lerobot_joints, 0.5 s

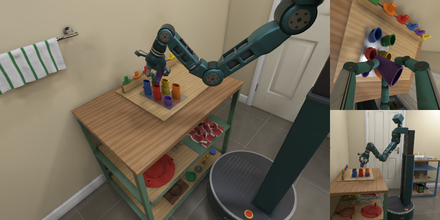R joints -34 40 98 1 -108 124, 553 224 191, 37 -38 -85, -22 -92 32, 45, tips 0 -25 150, 30 17 152, -30 17 152. Torso joints 618. Base. Camera -109 806 679, 56 -52 -65, -71 -70 -6
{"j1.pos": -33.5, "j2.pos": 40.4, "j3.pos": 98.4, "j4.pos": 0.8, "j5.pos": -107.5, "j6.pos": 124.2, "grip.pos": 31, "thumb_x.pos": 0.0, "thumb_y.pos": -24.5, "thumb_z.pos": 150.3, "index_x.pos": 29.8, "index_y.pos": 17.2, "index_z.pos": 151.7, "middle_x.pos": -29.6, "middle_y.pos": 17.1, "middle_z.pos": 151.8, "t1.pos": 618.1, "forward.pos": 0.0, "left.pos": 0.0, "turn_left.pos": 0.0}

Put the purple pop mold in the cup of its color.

{"j1.pos": -44.2, "j2.pos": 34.0, "j3.pos": 94.6, "j4.pos": -11.6, "j5.pos": -104.7, "j6.pos": 128.4, "grip.pos": 21, "thumb_x.pos": 0.0, "thumb_y.pos": -24.5, "thumb_z.pos": 150.6, "index_x.pos": 19.8, "index_y.pos": 12.2, "index_z.pos": 148.7, "middle_x.pos": -19.7, "middle_y.pos": 11.1, "middle_z.pos": 148.7, "t1.pos": 618.1, "forward.pos": 0.2, "left.pos": 0.0, "turn_left.pos": 0.0}
